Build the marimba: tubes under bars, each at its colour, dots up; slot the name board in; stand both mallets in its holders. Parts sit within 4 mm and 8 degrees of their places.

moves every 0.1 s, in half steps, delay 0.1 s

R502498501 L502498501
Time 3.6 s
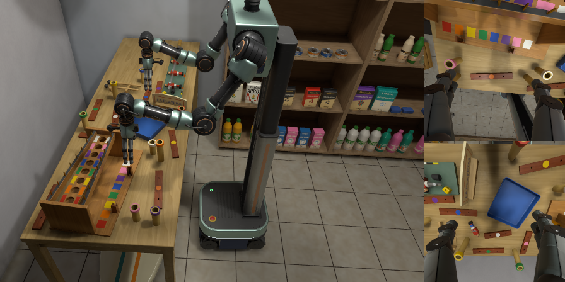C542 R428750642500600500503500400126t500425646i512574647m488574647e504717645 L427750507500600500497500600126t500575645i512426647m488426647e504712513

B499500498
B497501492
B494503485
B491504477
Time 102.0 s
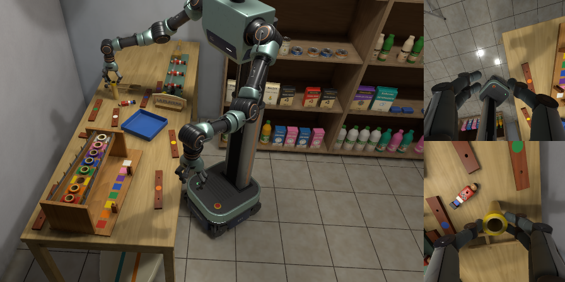C542 R364783687500600501403500524034t500474645i512524647m488525647e441703694 L494743456501600500405501532044t500531645i512470646m488469647e545699516

R478412524501516512500
R469400529500520516500
R467398532500522518500
R472408528500520518500
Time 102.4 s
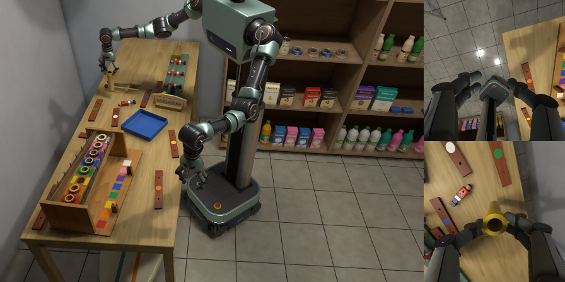C542 R359766691492600501406492533034t500474645i512524647m488525647e442699705 L494743456501600500405501532044t500531645i512470646m488469647e545699516

R477424522500516516500
R484444517501510512500
R490464510501506507500
R497482505
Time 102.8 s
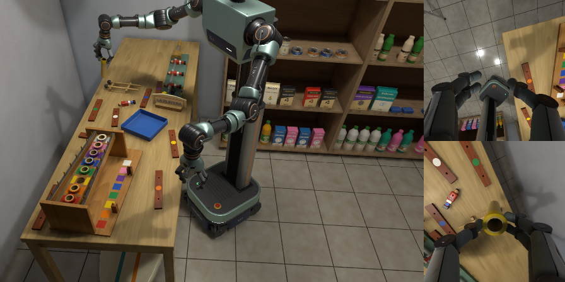C542 R353750696481598503412481544034t500474645i512524647m488525647e442692713 L494743456501600499405501532044t500531645i512470646m488469647e545699516

R502492501499502502500
hold
hold
hold
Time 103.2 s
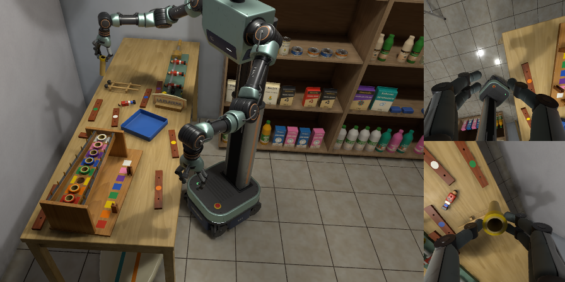C542 R352748697479598503413480546034t500474645i512524647m488525647e442691714 L494743456501600499405501532044t500531645i512470646m488469647e545699516

hold
B503503504
B509512514
B519524529
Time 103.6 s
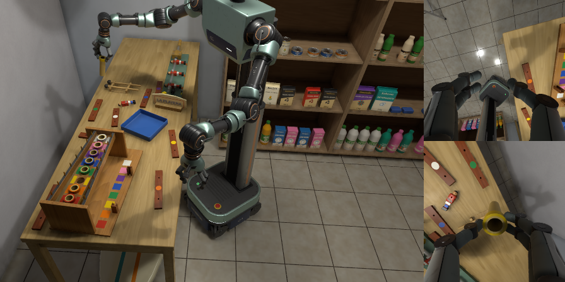C542 R352748695479598503413480545034t500474645i512524647m488525647e442691713 L496742455501600499405501531044t500531645i512470646m488469647e545699516

B527535542
B532542550
B534545554
B532542551
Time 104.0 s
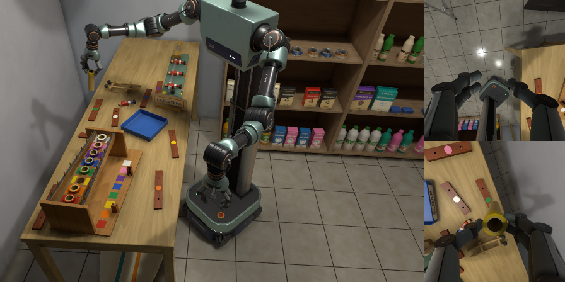C542 R345748648479598500408480533034t500474645i512524647m488525647e434691683 L519743429501600500402501518044t500531645i512470646m488469647e558699499

R505496512500500500500 B526535543
B518525531
B509513517
B506505509
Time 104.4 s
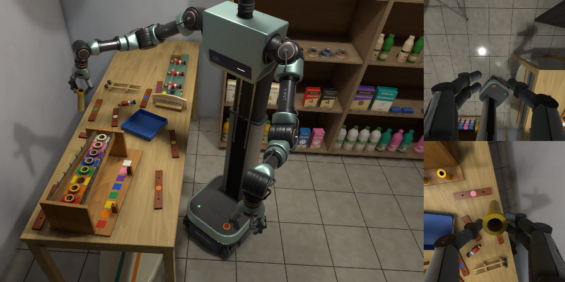C542 R346747605479598499404480521034t500474645i512524647m488525647e428691649 L545744409501600500400500507044t500531645i512470646m488469647e577700482

B512508515
B525518530
B536527543
B543533549
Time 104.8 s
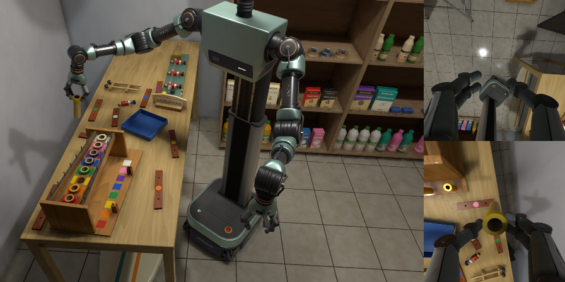C542 R344749589480598495403481516034t500474645i512524647m488525647e426691633 L555740405501600498400501500044t500531645i512470646m488469647e582699476

B545535552
B542533550
B534527543
B523518529
